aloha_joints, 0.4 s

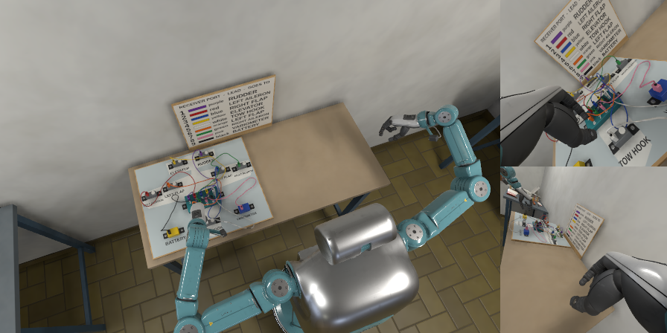R joints 100 81 -62 89 124 -81 -22, 474 -389 242, -4 31 -95, 75 64 18, 15, tips 15 26 124, 15 68 126, 7 44 74. L joints 115 101 -88 129 78 -63 26, 438 417 146, 13 1 -99, -99 7 -13, 12, tips 15 -27 125, 16 -66 125, 7 -44 74. Torso joints 229. Base. Camera 28 336 1356, 41 -13 -90, -33 -94 -2
[2.003, 1.768, -1.544, 2.251, 1.357, -1.103, 0.462, 0.13, 0.015, -0.027, 0.125, 0.016, -0.066, 0.125, 0.007, -0.044, 0.074, 1.748, 1.410, -1.078, 1.560, 2.167, -1.414, -0.389, 0.15, 0.015, 0.026, 0.124, 0.015, 0.068, 0.126, 0.007, 0.044, 0.074, 0.229, 0.000, 0.000, 0.000]

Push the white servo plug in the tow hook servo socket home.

[1.891, 1.697, -1.619, 2.224, 1.256, -1.085, 0.596, 0.13, 0.015, -0.027, 0.125, 0.016, -0.066, 0.126, 0.007, -0.044, 0.074, 1.748, 1.410, -1.078, 1.560, 2.167, -1.414, -0.389, 0.16, 0.015, 0.025, 0.125, 0.015, 0.068, 0.126, 0.007, 0.044, 0.074, 0.229, 0.000, 0.000, 0.000]
